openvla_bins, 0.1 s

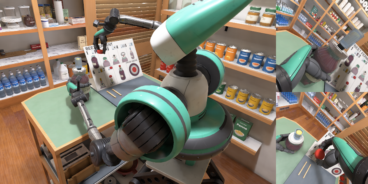R -214 -239 1068, -4 86 50, -75 -36 55, 36, tips 15 20 124, 23 71 125, 6 70 125, -10 43 56, -22 42 51. L -339 -56 1102, 24 -31 92, 96 19 -19, 96, tips 15 9 123, 21 -108 121, 4 -107 126, -13 -106 122, -28 -103 103. Base. Camera 652, 6 -86 -51

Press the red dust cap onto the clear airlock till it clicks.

111 129 118 128 128 128 55 128 128 128 128 128 128 128 128 128 128 128 128 128 128 128 128 128 128 128 128 128 231 128 128 128 128 128 128 128 128 128 128 128 128 128 128 128 128 128 128
